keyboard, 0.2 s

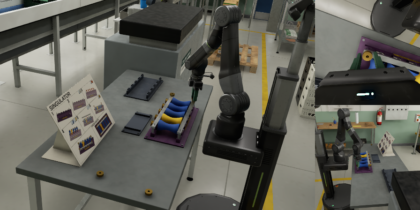R 300 826 1815, 0 100 0, 14 0 -99, 36. Base. Camera 916, 4 44 90, 100 -9 0

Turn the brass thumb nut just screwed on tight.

> r1 w1 q24
